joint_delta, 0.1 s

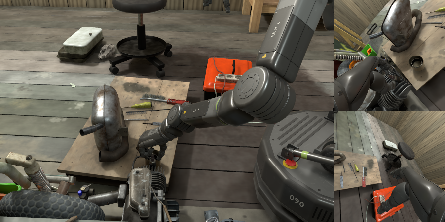R joints 115 19 -94 105 -132 85 -90, 604 6 603, 0 0 -100, 100 0 0, 96, tips 15 -12 123, 21 106 124, 4 106 125, -13 107 122, -28 104 102. L joints 5 47 -12 84 2 -28 67, 407 496 241, 0 -1 -100, -88 -48 0, 27, tips 15 -26 124, 24 -68 125, 6 -68 125, -10 -41 66, -21 -39 60. Torso joints 18. Camera -200 960 965, 62 -53 -58, -65 -76 0

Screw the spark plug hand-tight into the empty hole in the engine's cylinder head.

R499500499500499499500500 L531364595523404287614501t500500500m500500500r500500500l500500500
